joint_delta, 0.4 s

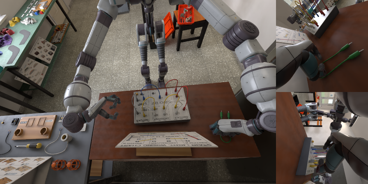R joints 76 36 -36 60 129 -114 -147, 743 -234 126, 9 88 -47, -93 24 27, 28, tips 24 25 133, 24 92 135, 9 54 92. L joints 95 33 -68 41 109 -82 -109, 896 314 7, 20 -6 -98, 28 96 0, 7, tips 24 -39 133, 26 -78 135, 8 -54 93. Torso joints 463. Base. Camera 1030 -27 799, -49 -12 -86, 3 99 -16

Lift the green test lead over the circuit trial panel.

R501499500498500499499501t500500500i500500500m500500500 L497493502488497501493500t500500500i500500500m500500500 B500500500
